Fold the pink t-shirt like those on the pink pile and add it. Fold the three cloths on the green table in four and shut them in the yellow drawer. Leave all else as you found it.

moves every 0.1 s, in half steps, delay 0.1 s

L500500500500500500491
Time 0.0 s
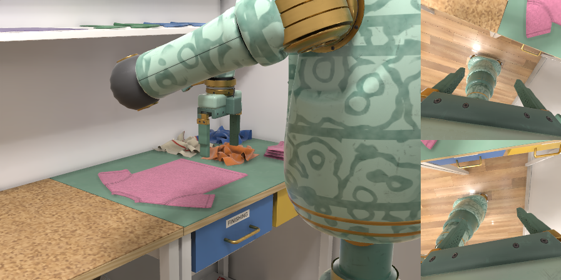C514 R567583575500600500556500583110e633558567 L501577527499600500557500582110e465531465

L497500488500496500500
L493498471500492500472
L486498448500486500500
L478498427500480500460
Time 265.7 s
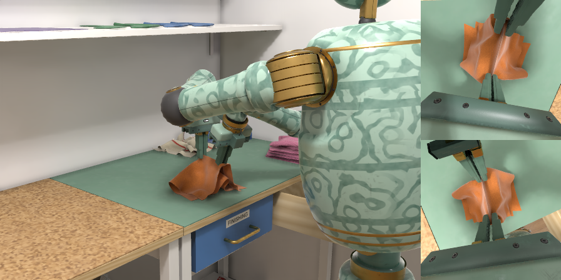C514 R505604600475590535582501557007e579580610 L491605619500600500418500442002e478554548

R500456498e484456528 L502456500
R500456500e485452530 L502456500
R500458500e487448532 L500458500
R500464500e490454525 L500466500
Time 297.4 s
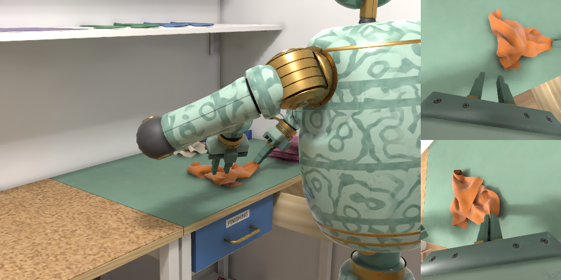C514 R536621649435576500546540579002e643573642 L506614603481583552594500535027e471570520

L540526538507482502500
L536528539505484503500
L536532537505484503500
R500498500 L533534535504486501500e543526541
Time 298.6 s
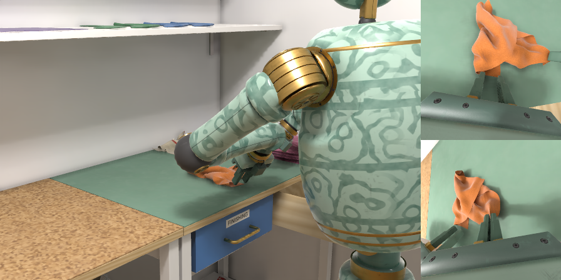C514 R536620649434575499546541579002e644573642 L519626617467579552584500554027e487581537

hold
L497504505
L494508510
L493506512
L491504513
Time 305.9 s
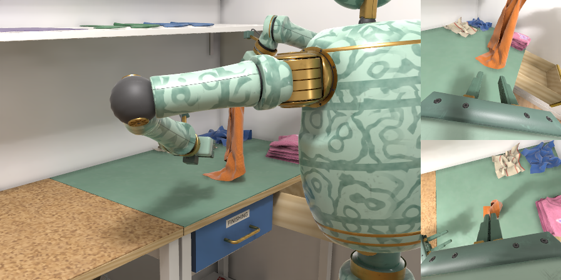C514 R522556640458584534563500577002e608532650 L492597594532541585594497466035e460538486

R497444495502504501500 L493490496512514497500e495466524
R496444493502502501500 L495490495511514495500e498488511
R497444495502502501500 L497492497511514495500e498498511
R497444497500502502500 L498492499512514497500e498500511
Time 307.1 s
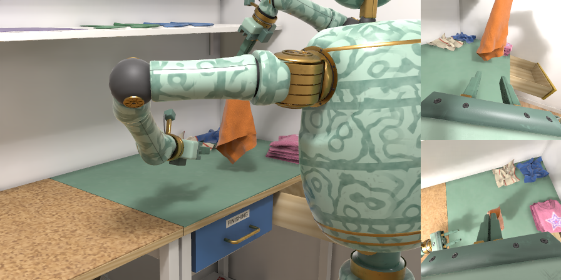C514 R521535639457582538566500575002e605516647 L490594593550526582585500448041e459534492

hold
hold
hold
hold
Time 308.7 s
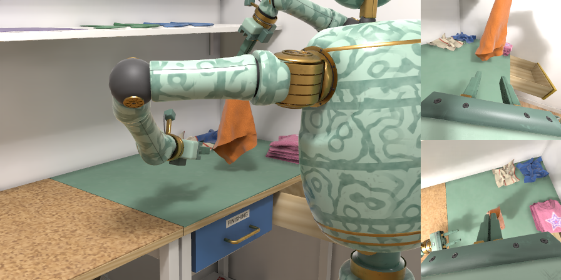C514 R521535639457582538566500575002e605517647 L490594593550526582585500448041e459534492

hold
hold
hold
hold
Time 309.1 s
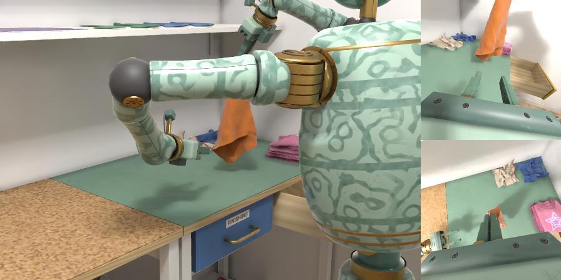C514 R521535639457582538566500575002e605517647 L490594593550526582585500448041e459534492

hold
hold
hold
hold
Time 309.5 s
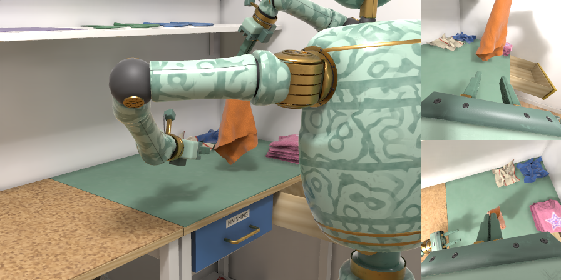C514 R521535639457582538566500575002e605517647 L490594593550526582585500448041e459534492

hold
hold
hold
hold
R492500494 L496500493496496501500
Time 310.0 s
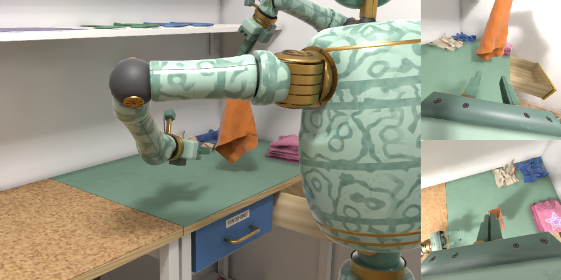C514 R521535639457582538566500575002e605517647 L490594593550526582585500448041e459534492

R482500486 L492502483492490500497
R472500478 L488504474488484501500e507500451
R465500473500500502500 L484504467484480502500e511504442
R462502470 L481506463482478502500e513496441
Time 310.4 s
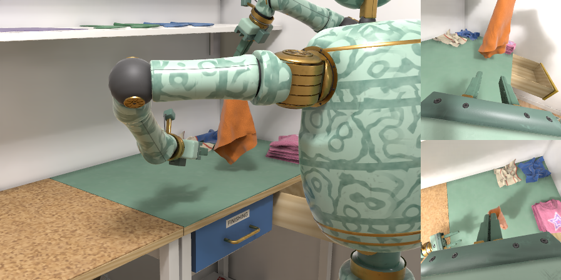C514 R516535636457582538566500575002e599516644 L488595589543532584590497456038e461534483

R462500472502500501500 L481504465482478504500e514494447
R462500472 L481506465482478504500
R465502473 L482506467482480502500
R479500482 L489502480488488501500
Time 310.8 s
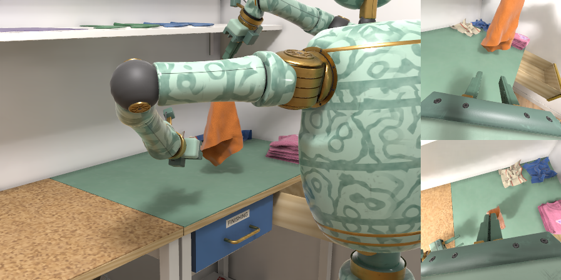C514 R508536630456581539566500575002e591515639 L483596581527545585596494472038e464532473

L496500493
R502498501500500502500 Le503508495
hold
hold
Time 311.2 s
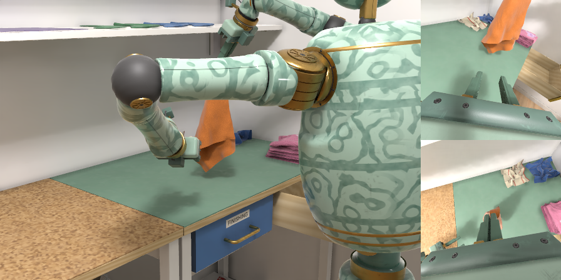C514 R506536629456581539566500575002e590515639 L482597580524548584597494476038e464532472

Le503508495
L502500500
Le503510495
hold
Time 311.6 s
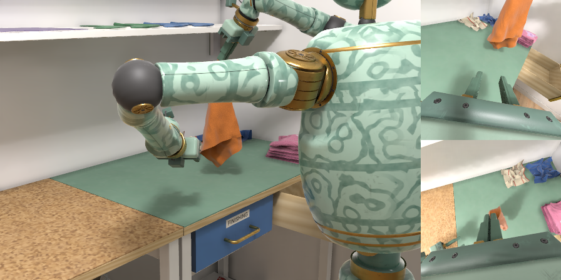C514 R506536628456581539566500575002e590515639 L482597580524548585597494476038e465534471

Le504514493
hold
hold
Le503510495
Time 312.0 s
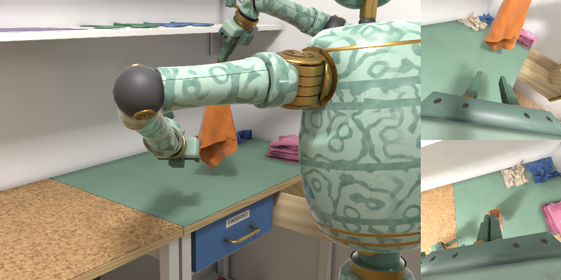C514 R506536628456581539566500575002e591515639 L482597580524548585597494476038e465535470

hold
Le504514493
Le505516488
hold
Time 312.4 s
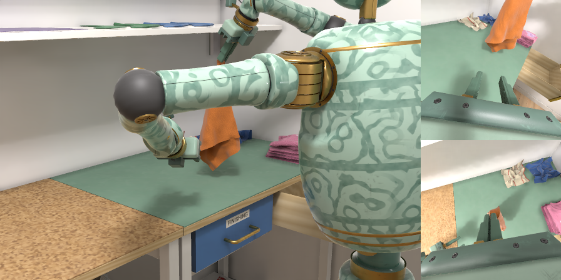C514 R506536629456581539566500575002e591515639 L482597580524548585597494476038e466538468

Le504514493
hold
Le505516495
Le506518492
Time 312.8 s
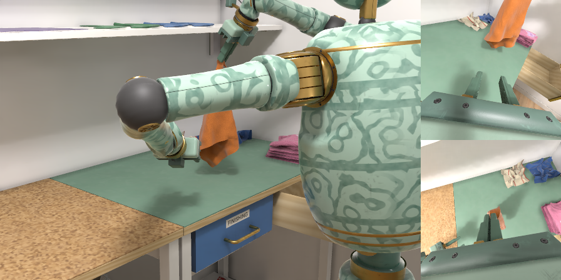C514 R506536629456581539566500575002e591515639 L482597580524548585597494476038e467541467

hold
Le505514495
R495500497 L499500496498496500497
R480500486e481506488 L491504481490488502500
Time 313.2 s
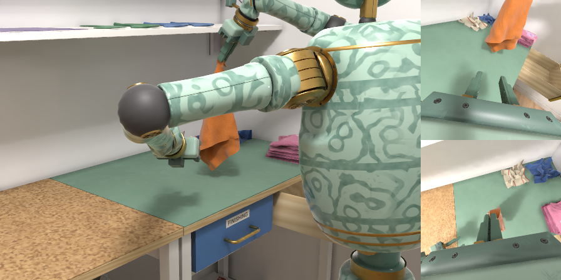C514 R506536628456581539566500575002e590515639 L482597579524548584597493476037e468544465

R472500478e473506482 L485502473486484503500
R482500484 L489502480e509498486
L497500495498496500500e506510490
R502500501500500502500 Le505514495
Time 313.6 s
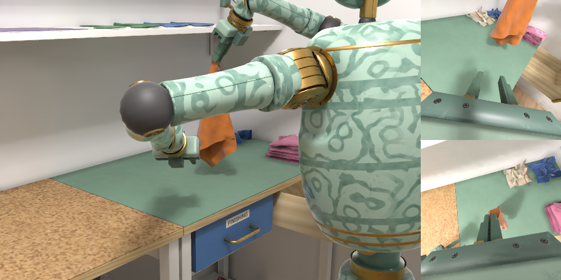C514 R502536625456581539566500575002e586516636 L480598575517554583599493484035e469543462

hold
R501500498 Le505514495
hold
Le507518494
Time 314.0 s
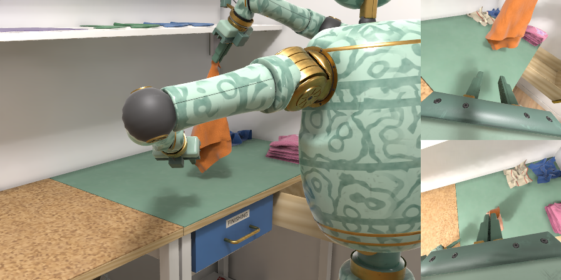C514 R502536625455580539566500575002e586516636 L480598576516554583599494485035e470545461

Le509524494
Le509522494
Le509524496
Le513530493
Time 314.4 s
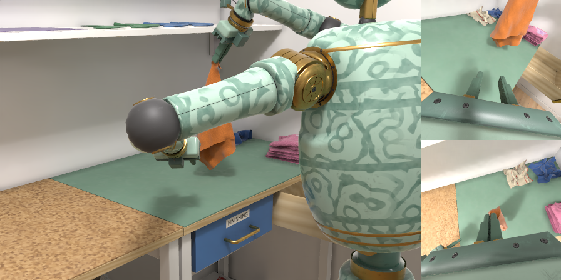C514 R502536625455580539566500575002e586516636 L480597576516554583599494485035e472549460

Le517538492
Le521546493
Le525554494
Le530562497
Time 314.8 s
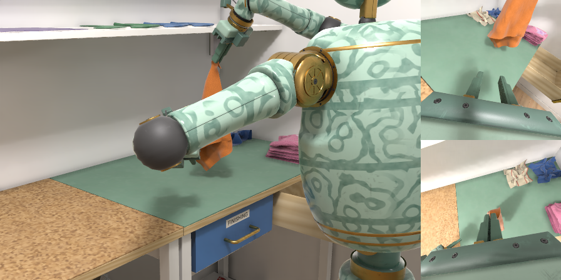C514 R502536625455580539566500575002e586516636 L480597576516554583599494485035e477560458

Le535568500
Le538572505
Le542572511
Le543570516
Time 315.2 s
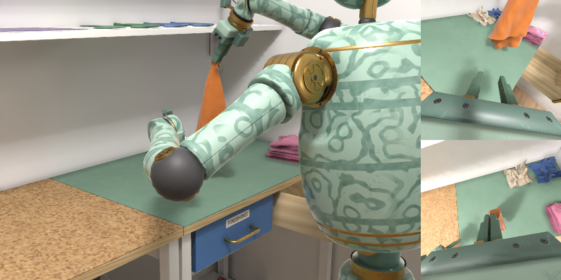C514 R502536625455580539566500575002e586516636 L480597576516553583599494485035e485575459

Le546568522
Le546566528
R498500499 L500500498498498500500e544558529
R485500487 L492502485492490502500e527528510
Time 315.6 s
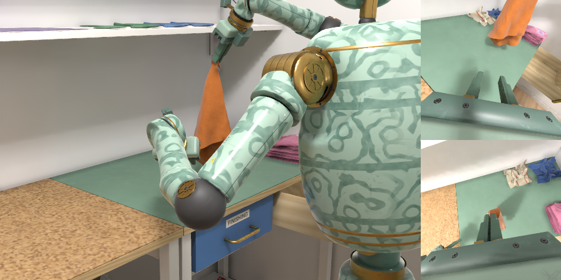C514 R502536625455580539566500575002e586516636 L480598575516554583599494485035e495589464

R470500476 L485504471486482503497
R462500470502500501500 L481506463482478502500
R462500472 L481506463482478502500
R463502474 L481506465482478502500
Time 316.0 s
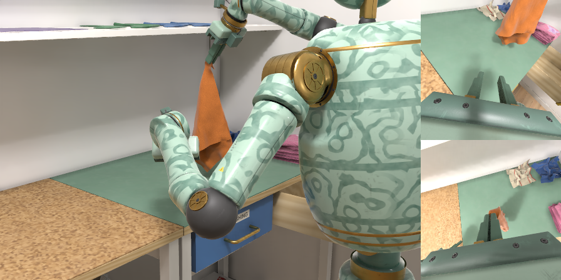C514 R495536621455580540566500575002e579515630 L477599569504562578600494499032e496587461

R462502472 L481506465480478503500
R462500472502500501500 L481506465480478503500
R464500471 L481506463482478504500
R470500478500498502500 L487504470486484503497
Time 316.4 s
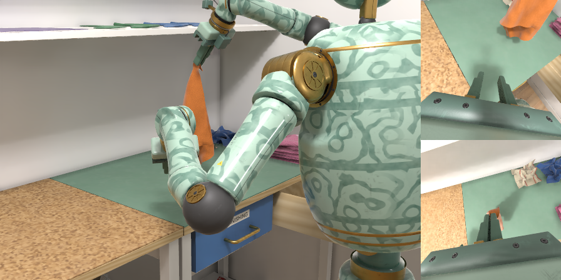C514 R486537615455580540566500575002e572515622 L472600562490573568599497517032e495583457

R480500484 L491502481490488502500
R490500492500500502500 L496502491
hold
hold
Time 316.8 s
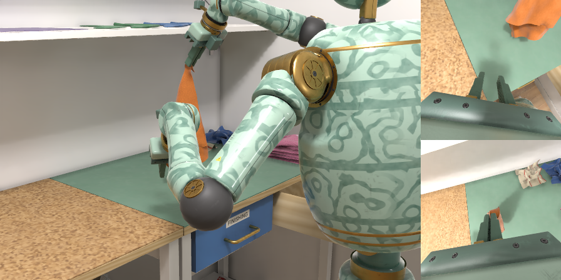C514 R482537612454579540566500575002e570516619 L470601558484576563597500524029e494582456

L500498500
hold
hold
hold
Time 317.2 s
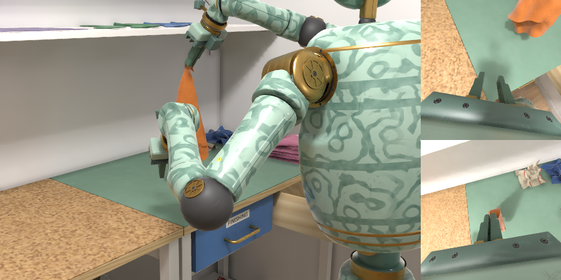C514 R482537612454579540566500575002e570516620 L470601558485576563597500524029e494582456

hold
R502510501
R503522503
R505534505498500499500
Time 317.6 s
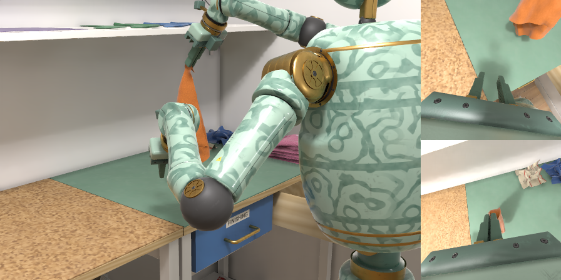C514 R483539612454579540566500575002e570517620 L470601558485576563597500524029e494582456

R508542508497500497500
R513546509497500497500
R513548511497500497500
R513546513
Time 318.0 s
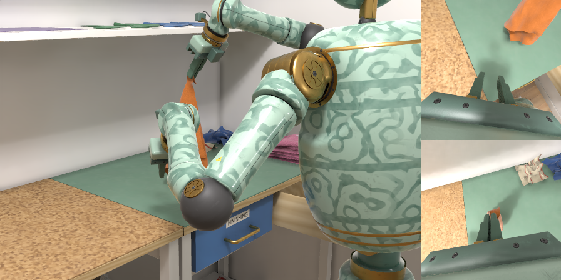C514 R484548614455581539566500575002e572523624 L470601558485576563597500524029e494582456

R515544513499500496500
R518544514497500497500
R518544514497500497500
R518544516
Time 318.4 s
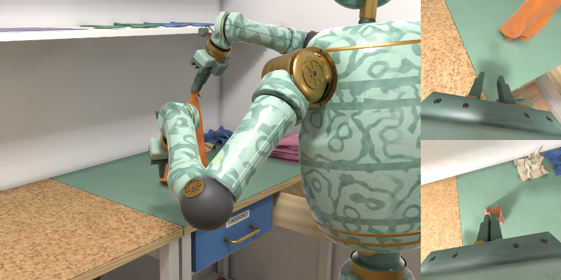C514 R488558617457582537566500575002e575528629 L470601558485576563597500524029e494582456

R518544514497500497500
R518542516
R520542516
R521540518500500498500
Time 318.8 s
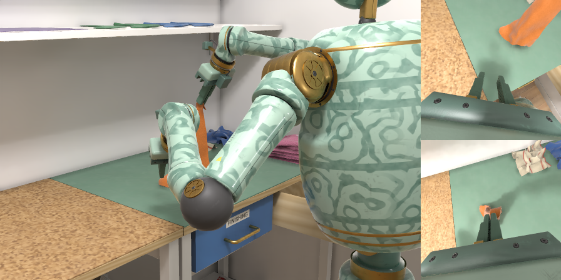C514 R492568621459584536566500575002e579534633 L470601558485576563597500524029e494582456

R523540519
R523538519498500499500
R525538519
R527536520500500498500
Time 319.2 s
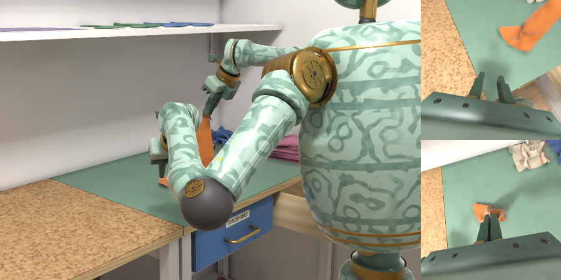C514 R496577625459584535566500575002e584540637 L470601558485576563597500524029e494582456

R527536520500500498500
R528536522
R528536524500502498500
R530534522
